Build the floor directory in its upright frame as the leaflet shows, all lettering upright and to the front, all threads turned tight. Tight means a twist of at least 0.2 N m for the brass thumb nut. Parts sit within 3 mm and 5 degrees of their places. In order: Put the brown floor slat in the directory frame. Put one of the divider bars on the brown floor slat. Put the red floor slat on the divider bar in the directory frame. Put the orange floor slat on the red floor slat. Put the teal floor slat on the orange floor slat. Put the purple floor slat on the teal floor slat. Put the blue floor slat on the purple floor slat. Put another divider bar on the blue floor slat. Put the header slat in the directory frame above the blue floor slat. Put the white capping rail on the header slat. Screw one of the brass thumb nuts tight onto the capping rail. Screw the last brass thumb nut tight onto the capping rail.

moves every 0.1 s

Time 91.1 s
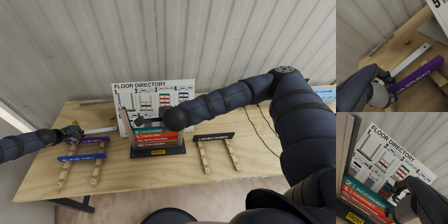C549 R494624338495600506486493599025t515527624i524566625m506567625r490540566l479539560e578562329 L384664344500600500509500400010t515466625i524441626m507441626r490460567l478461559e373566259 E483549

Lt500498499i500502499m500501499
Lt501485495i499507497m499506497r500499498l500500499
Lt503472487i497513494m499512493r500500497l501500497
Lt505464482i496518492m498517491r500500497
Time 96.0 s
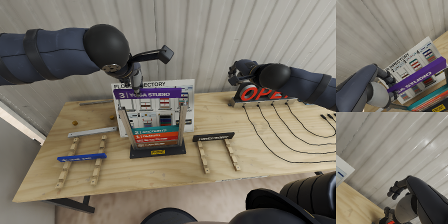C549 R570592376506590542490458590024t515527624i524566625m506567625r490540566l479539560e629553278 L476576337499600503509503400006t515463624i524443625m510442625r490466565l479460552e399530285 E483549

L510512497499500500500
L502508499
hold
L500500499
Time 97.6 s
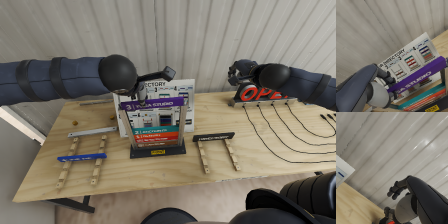C549 R570592376506590542490458590024t515527624i524566625m506567625r490540566l479539560e629553278 L477589337505600504512503401006t515463624i524443625m510442625r490466565l479460552e400538287 E483549

L499504499
hold
hold
L500499500
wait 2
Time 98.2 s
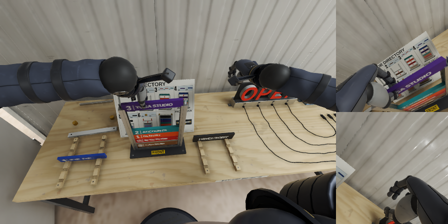C549 R570592376506590542490458590024t515527624i524566625m506567625r490540566l479539560e629553278 L477589336505600504512503401006t515463624i524443625m510442625r490466565l479460552e400539287 E483549

L499505500500500501500
L499512500500500502500e503501502
L499519500
L498524500
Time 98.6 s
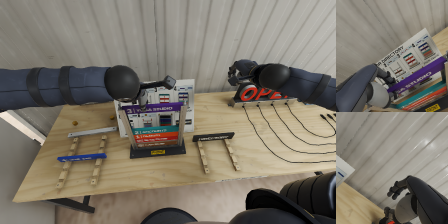C549 R570593376506590542490458590024t515527624i524566625m506567625r490540566l479539560e629553278 L477594337503600504512503401006t515463624i524443625m510442625r490466565l479460552e400540288 E483549

L498527499
L498528499
L498528500
L498528500e502514502
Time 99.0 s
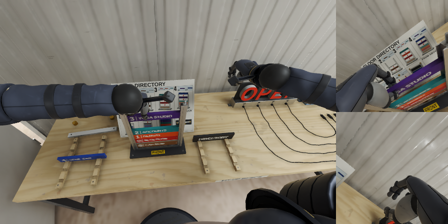C549 R570593376506590542490458590024t515527624i524566625m506567625r490540566l479539560e629553278 L477607336503600503512503401006t516463624i524443626m510442625r490466565l479460552e400547289 E483549

L498528500e503513502
L498528499
L498524500
L499520500
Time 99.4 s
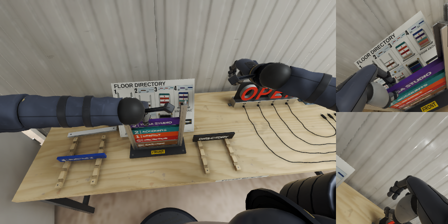C549 R570592376506590542490458590024t515527624i524566625m506567625r490540566l479539560e629553278 L477617336503600503512503401006t515463624i524443626m510442625r490466565l479460552e401552290 E483549

L499515500
L499511500
L499505500
hold
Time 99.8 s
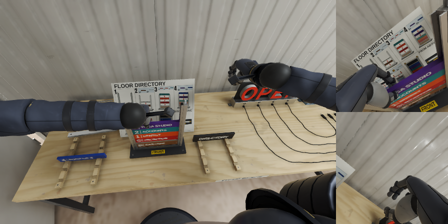C549 R570592376506590542490458590024t515527624i524566625m506567625r490540566l479539560e629553278 L477620337503600504512503401006t515463624i523443626m510442625r490466565l479460552e402555290 E483549

hold
Lt502474489i497514495m497513494
Lt501491497i499505498m499505498
Lt500501500i500499500m500499500
Lt500502500i500498500m500498500
Lt500502500i500497500m500497500
Lt500503500i500496500m500496500
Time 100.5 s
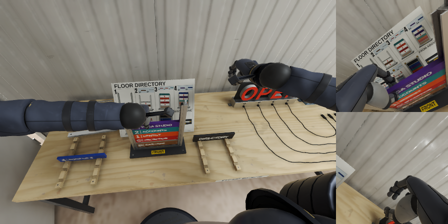C549 R570592376506590542490458590024t515527624i524566625m506567625r490540566l479539560e629553278 L477620336503600503512503401011t516466624i524441626m510440625r490466565l479460552e402555290 E483549

Lt499507500i500493500m500493500r500498500l500501502
Lm498495500l500501505
Lm497497500r500495501
Lt500501500
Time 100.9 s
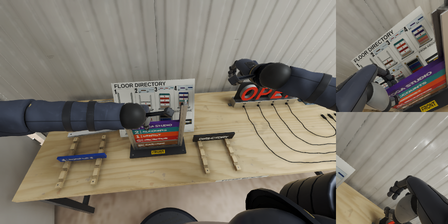C549 R570592376506590542490458590024t515527624i524566625m506567625r490540566l479539560e629553278 L477620336503600503512503401024t515473624i524434626m509434625r490464565l479461556e402555290 E483549

Lm498500500r500497501l500500502
hold
Ll500500502
Lr500499500
L500498500
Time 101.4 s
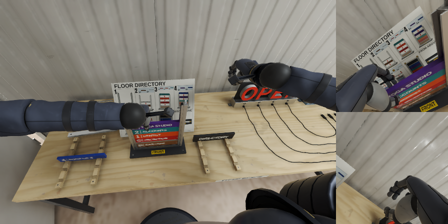C549 R570592376506590542490458590024t515527624i524566625m506567625r490540566l479539560e629553278 L477620336503600503512503401025t515473624i524433626m506433625r490460566l479461559e402555290 E483549

L500494500
L500489500
L500486500
L500486500e500489500
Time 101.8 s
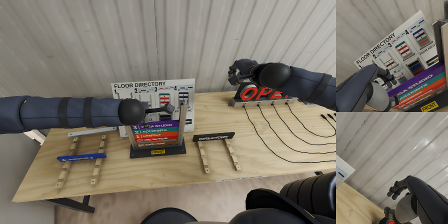C549 R570592376506590542490458590024t515527624i524566625m506567625r490540566l479539560e629553278 L477616336503600504512503401025t515473624i524433626m506433625r491460566l478461559e402553290 E483549

L500491500
hold
hold
hold
L501488503
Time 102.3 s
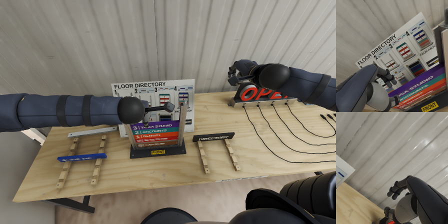C549 R570593376506590542490458590024t515527624i524566625m506567625r490540566l479539560e629553278 L477615337503600503512503401025t515473624i524433626m506433625r490460566l478461559e402552290 E483549

L502475508502500499500
L502463516507500498500
L500457521512500498500e498480497
L494455523516500497500
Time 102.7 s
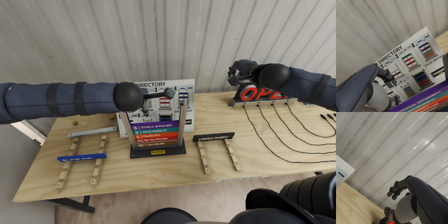C549 R570592376506590542490458590024t515527624i524566625m506567625r490540566l479539560e629553278 L478601343505599513512512402025t515473624i524433626m506433625r490460566l479461559e401546289 E483549

L487458521519500497500
L474464516519500498500
L462470511517499500500e469494476
L452480504512499502500e466495470
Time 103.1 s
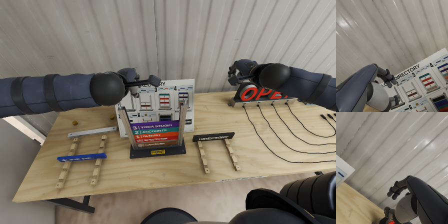C549 R570592376506590542490458590024t515527624i524566625m506567625r490540566l479539560e629553278 L468585351507592538513537408025t515473624i524433626m506433625r490460566l479461559e392542282 E483549

L447490497507499504500e464498465
L446501492503499505500e466502463
L446507489501500506500e469503461
L448514487499500506500e471506460
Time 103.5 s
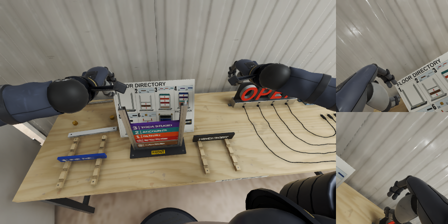C549 R570592376506590542490458590024t515527624i524566625m506567625r490540566l479539560e629553278 L448583350502590544512544411025t515473624i524433626m506433625r490460566l479461559e377542266 E483549

L450518485499499505500e473510459
L452523483499499505500e478511460
L454528482498499505500
L458532482498499504500
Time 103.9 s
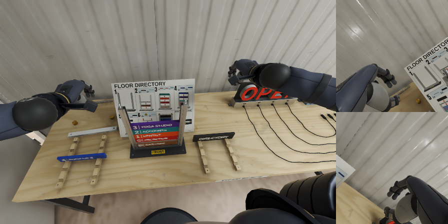C549 R570592376506590542490458590024t515527624i524566625m506567625r490540566l479539560e629553278 L427591343494590543509543410025t515473624i524433626m506433625r491460566l479461559e367546249 E483549

L460535481498499504500
L463538480498499504500
L465539480498500504500e493513468
L467541481495500502500e495508474
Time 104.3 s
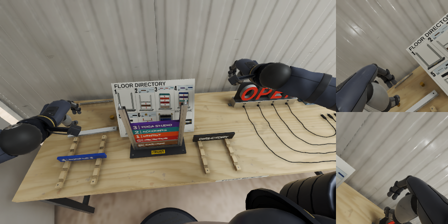C549 R570592376506590542490458590024t515527624i524566625m506567625r490540566l479539560e629553278 L408608334488591540507541409025t515473624i524433626m506433625r490460566l479461559e363553235 E483549

L468542482491500500500e497503481
L471542483486499498500e498501488
L473541485483500496500
L475542486482500494500
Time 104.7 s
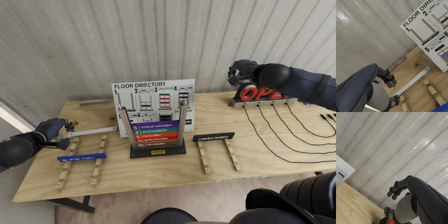C549 R570592376506590542490458590024t515527624i524566625m506567625r490540566l479539560e629553278 L396627326490597523508523403025t515473624i524433626m506433625r490460566l479461559e362554229 E483549

L476543487483500493500
L481545488486500493500
L485544490490500495500e502503514
L491537494494500498500e503507515
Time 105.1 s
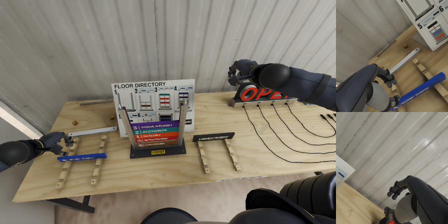C549 R570592376506590542490458590024t515527624i524566625m506567625r490540566l479539560e629553278 L388646320499600502509502400025t515473624i524433626m506433625r490460566l479461559e362555233 E483549

L497525498
L500513499
L500504499500500500500
L500500500
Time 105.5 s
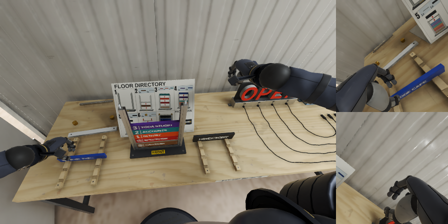C549 R570592376506590542490458590024t515527624i524566625m506567625r490540566l479539560e629553278 L387653319500600500509500400025t515473624i524433626m506433625r490460566l479461559e363558235 E483549

hold
L500501500
L500508500
L500517500
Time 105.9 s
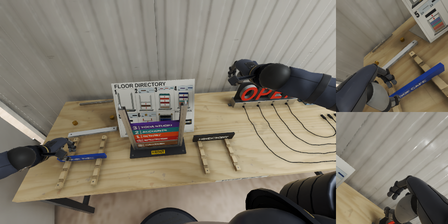C549 R570592376506590542490458590024t515527624i524566625m506567625r490540566l479539560e629553278 L387655320500600500509500400025t515473624i524433626m506433625r490460566l479461559e363559236 E483549

L500522500
L500521500
L500517500
L500511500
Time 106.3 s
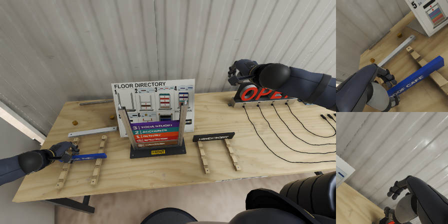C549 R570592376506590542490458590024t515527624i524566625m506567625r490540566l479539560e629553278 L387663320500600500509500400025t515473624i524433626m506433625r491460566l479461559e364564238 E483549

L501506500
hold
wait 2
Lt500495500i500506500m500505500
hold
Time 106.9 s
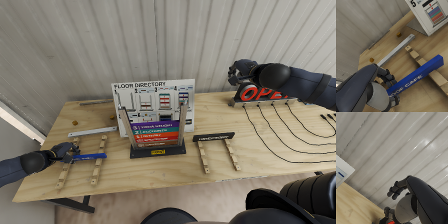C549 R570592376506590542490458590024t515527624i524566625m506567625r490540566l479539560e629553278 L387664320500600500509500400022t515472624i524435626m506435625r490460566l479461559e364565238 E483549

Lt500495500i500507500m500505500
Lt500496500i500507500m500505500
Lt500496500i500507499m500505500
Lt500496500i500504499m500505500
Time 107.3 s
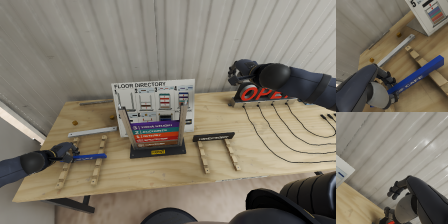C549 R570592376506590542490458590024t515527624i524566625m506567625r490540566l479539560e629553278 L387664320500600500509500400010t515467625i524442626m506441626r490460566l479461559e364565238 E483549

Lt500501500i499502499
L500500499t501486495i498509497m500506497r500500499l500500499
Lt503472488i497515494m499511493r500500497l501500497
Lt504463482i496520492m499516491
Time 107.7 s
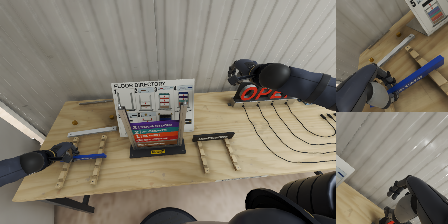C549 R570592376506590542490458590024t515527624i524566625m506567625r490540566l479539560e629553278 L387664320500600500509500400007t515465624i524444626m507443625r491460565l479461558e364565238 E483549

Lt504465483i495520491r500500497l501499497
Lr500500497
L501500499500500500500l500500498
Lt502464482r499500497l500500498
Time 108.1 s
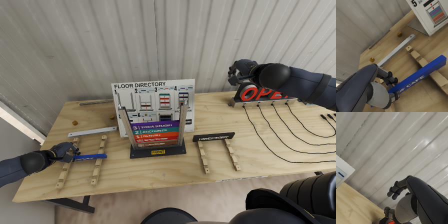C549 R570592376506590542490458590024t515527624i524566625m506567625r490540566l479539560e629553278 L387664320500600500510500400006t518466624i530445626m510445625r491460561l479460555e364565238 E483549

hold
Li491514494r500503502l500499498
hold
Lr500503503
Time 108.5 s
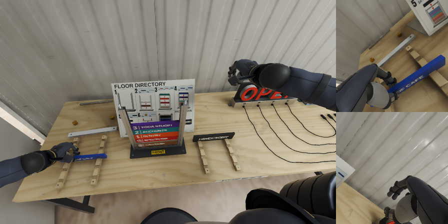C549 R570592376506590542490458590024t515527624i524566625m506567625r490540566l479539560e629553278 L387664320500600500510500400006t516464624i525443626m510444625r490463561l479460553e364565238 E483549

Lm495516491r500503503
Lt504466483r500503503
hold
hold
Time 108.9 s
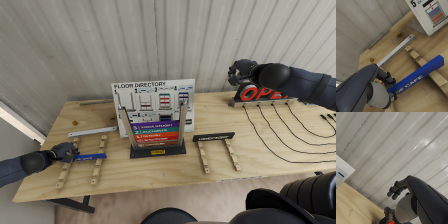C549 R570592376506590542490458590024t515527624i524566625m506567625r490540566l479539560e629553278 L387664320500600500509500400006t515464624i523443626m505443625r490466565l479459552e364565238 E483549

hold
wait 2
L499491499
L499482499
L500476500e497483496
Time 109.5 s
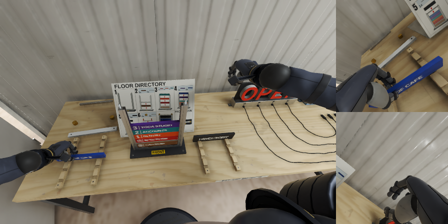C549 R570592376506590542490458590024t515527624i524566625m506567625r490540566l479539560e629553278 L387660319500600500509500400006t515464624i523443626m505443625r490466565l479459552e364563237 E483549

L501472501
L504463503503500501500
L507455505506500503500
L511451507511500505500
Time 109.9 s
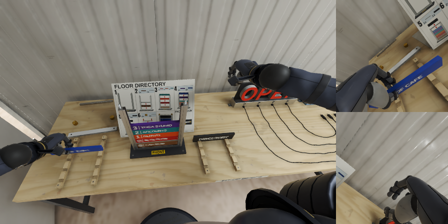C549 R570593376506590542490458590024t515527624i524566625m506567625r490540566l479539560e629553278 L388644321497600506509507401006t515464624i523443626m505443625r490466565l479459552e362557232 E483549

L514451509515500507500
L516453511517500508500e499497490
L518454513517500507500
L520454514515501505500
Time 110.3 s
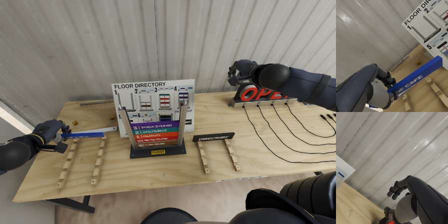C549 R570593376506590542490458590024t515527624i524566625m506567625r490540566l479539560e629553278 L395623327486594530507531405006t515464624i523443626m505443625r490466565l479459552e361556227 E483549

L522454514513501503500
L523452516509500500500
L523452516504500498500
L524452516502501498500e503482518
